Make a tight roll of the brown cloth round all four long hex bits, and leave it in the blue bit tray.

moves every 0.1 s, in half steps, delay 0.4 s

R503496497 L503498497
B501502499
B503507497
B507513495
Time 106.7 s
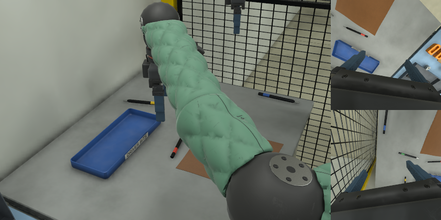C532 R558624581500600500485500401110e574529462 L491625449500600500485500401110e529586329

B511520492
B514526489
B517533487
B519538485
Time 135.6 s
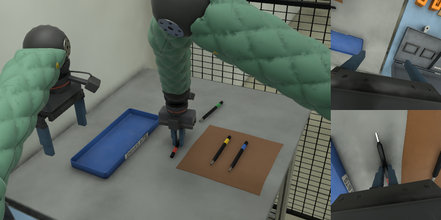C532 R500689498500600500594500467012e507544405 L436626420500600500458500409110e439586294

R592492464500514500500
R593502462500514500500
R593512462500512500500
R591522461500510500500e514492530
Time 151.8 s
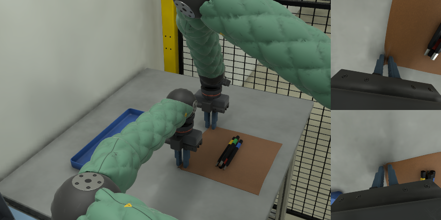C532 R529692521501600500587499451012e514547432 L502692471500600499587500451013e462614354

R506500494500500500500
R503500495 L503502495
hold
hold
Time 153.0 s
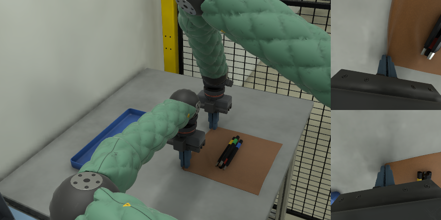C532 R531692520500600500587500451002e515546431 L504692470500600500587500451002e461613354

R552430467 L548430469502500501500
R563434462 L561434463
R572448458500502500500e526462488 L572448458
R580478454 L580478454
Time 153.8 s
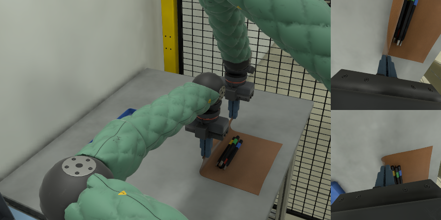C532 R548675509500600500587501450002e523530423 L521675460499600501587501451002e460603351

R517536485 L519538489
R510532488 L513532491
R509528489500500500511 L513528491501500498511
R507516493 L509516494
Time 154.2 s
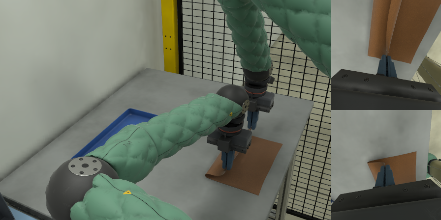C532 R561683502500600500587500450002e530526430 L534683454499600500587501451002e461605353

R504502498 L504500498
R501494498
hold
hold
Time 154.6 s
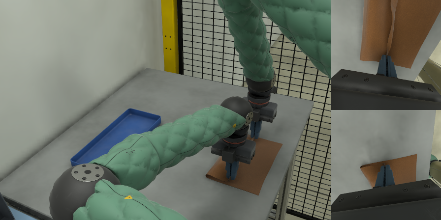C532 R563690500500600500587500450010e532529437 L537690452500600500587500451002e462610354

hold
hold
hold
R510490495 L506490490
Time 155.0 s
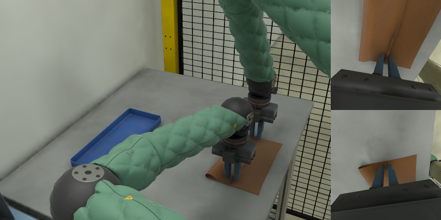C532 R564689500500600500587500450013e532529437 L537690453500600501587500451013e462610354

R521482492500500500513 L516482482500500500513
R531474484 L526474478
R538472477e518484502 L535474475
R547486471e530484517 L547488471
R557502467e535492534 L559502467
R555510469e530498538 L555510469
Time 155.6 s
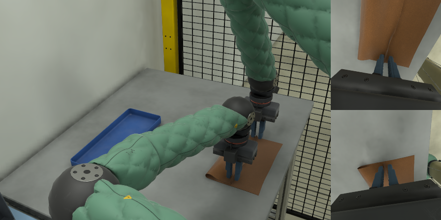C532 R565688500500600500587500450013e533527437 L538688451500600501587500451013e462609354

R545508474e523502534 L542508475
R525502483e506508520 L524504482
R508498491e490512508
Re483516504
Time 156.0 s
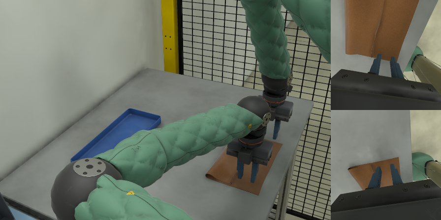C532 R575686494500600500587500450026e542521440 L548686446500600501587500451026e463607355

hold
hold
L503498499
hold
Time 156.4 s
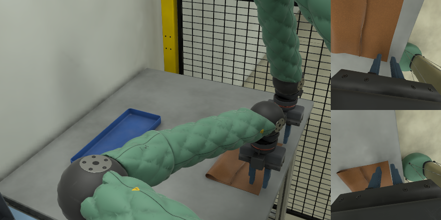C532 R581687491500600500587500450026e547519444 L553687442500600500587500451026e464607357

hold
R502506497 L502506497
R502522497 L503522495
R502530497 L505530496
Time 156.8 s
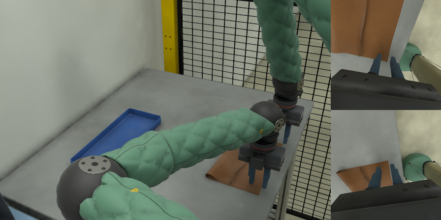C532 R581687491500600500587500450026e548519444 L553687442500600500587500451026e464608357

R501526498 L504526498
R501514498 L501516498
hold
R500508500500500500493 L498508499500502500493
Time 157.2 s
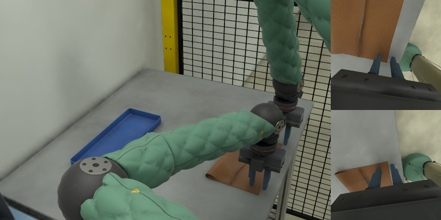C532 R581690491500600500587500450026e549521449 L554691442500600500587500451026e465610357

R496504502 L496504500
R496502502498500499488 L494504501498500499487
R496500500 L494502501
R494500501501500498496 L494502501500500500496
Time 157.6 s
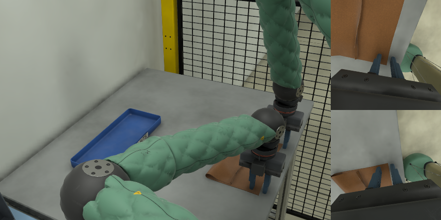C532 R581692491500600500587501450026e551521451 L554692442500600501587501451026e465610358

R494500501 L494502501
R494500501500500500495 L494500501500500500495
R494498501 L493500500
L494502501
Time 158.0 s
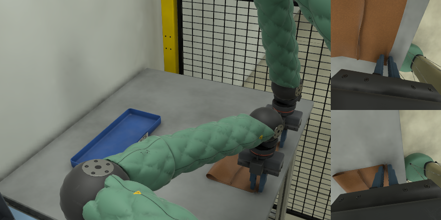C532 R580692491499600500587500450012e550522449 L553692443500600500587501451012e465610358

hold
R501500498
L499502497
hold
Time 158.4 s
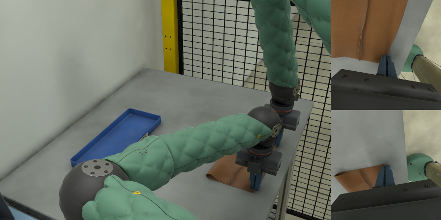C532 R578692492500600500587500450002e548522448 L552692443499600500587501451002e464610357

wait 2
R491480504 L489482502
R479460510500498500500 L477462509
R469442516 L467444514499500497500
R463436517 L463436517
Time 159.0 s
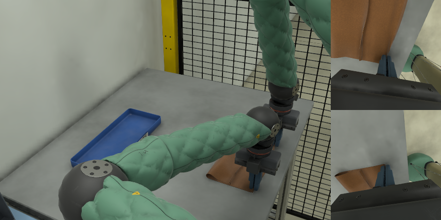C532 R578692492500600500587500450002e548522448 L551692444500600500587501451002e464610357

R454436523 L454434523
R447440530 L447438530
R437450538 L437448536
R430464538 L430464538
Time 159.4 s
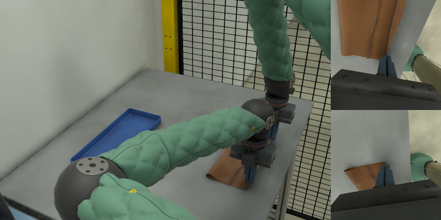C532 R574686495500600500587500451002e541521439 L547686446500600500587500451002e463607355

R427490539e454542490 L426488541
R427512539e459548509 L427510539
R435530535e461554525 L435530535
R443538530e463556528 L443540530
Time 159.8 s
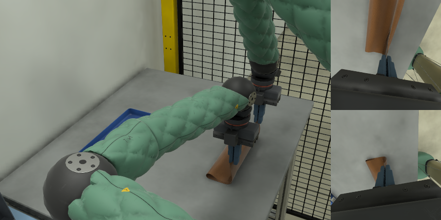C532 R561673503500600500587500451002e529524422 L534672454501600500587499450002e461601352

R453542525 L453544525
R465542518 L465542518
R479536510 L476538511
R487530506 L487532506
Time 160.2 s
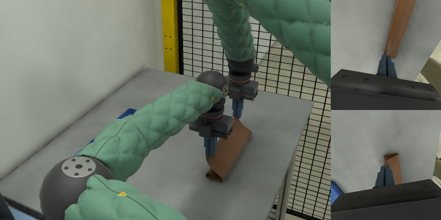C532 R548675510500600500587499451002e524530423 L520675461501600500587499451002e460604351

R492528502 L492528502
R494524501500500500511 L492524502502500501511
R497512501 L496514500
hold
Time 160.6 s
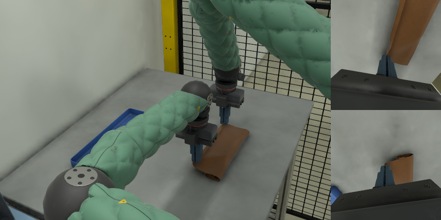C532 R539684514500600500587500451002e520537428 L512684466501600500587499451002e460610352

R501494498 L502494497
hold
hold
L501498498
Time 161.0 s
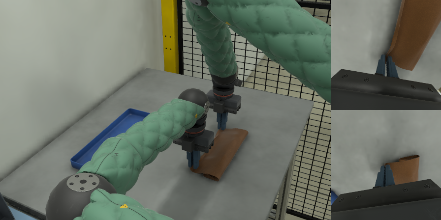C532 R538690515500600499587500451013e518541431 L510690467501600500587500450013e460612352

hold
hold
hold
R492484502 L492486502
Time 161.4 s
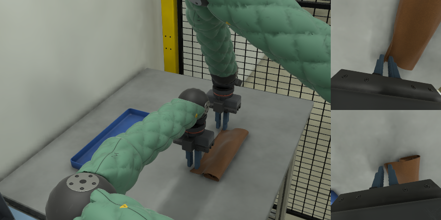C532 R538690515500600500587500451013e518541431 L510689467500600500587500450013e460612352

R485472505502500501540 L485472505500498500540
R499456497502500501540 L499456497500498500540
R524448485500500500540 L523448486500500500540
R551454469500500500536e515474491 L552454471500502500534
R566474459e521474501 L570472462
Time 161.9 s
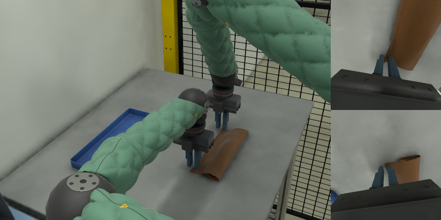C532 R537689516500600499587500451013e518541430 L510689467500600500587500450013e460612352

R566490459e519484512 L569490463
R554500468e510494514 L556500472
R532502480 L532502483
L510500492
